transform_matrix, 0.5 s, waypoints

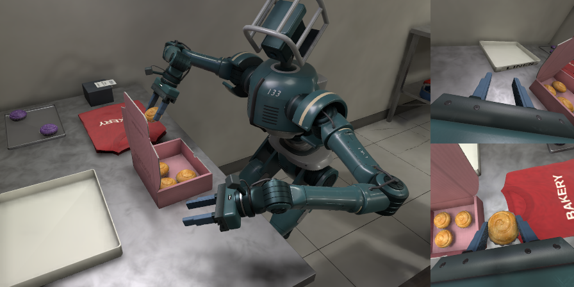R 459 -195 996, 56 0 -83, 3 -100 3, 57. L 576 324 1004, 77 -55 -33, -58 -81 1, 45. Base. Camera 832 861 1596, -43 -71 -55, -86 51 1
right matrix: 0.828 0.030 0.560 0.459 0.039 -0.999 -0.004 -0.195 0.559 0.025 -0.829 0.996; gripper: 0.057
left matrix: 0.269 -0.583 0.766 0.576 -0.187 -0.812 -0.553 0.324 0.945 0.006 -0.328 1.004; gripper: 0.045
base: 0.000 0.000 0.000

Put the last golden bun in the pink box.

right matrix: 0.828 0.030 0.560 0.459 0.039 -0.999 -0.005 -0.195 0.559 0.026 -0.829 0.996; gripper: 0.056
left matrix: 0.272 -0.584 0.765 0.576 -0.186 -0.812 -0.553 0.324 0.944 0.008 -0.329 1.004
base: -0.005 0.016 -0.022
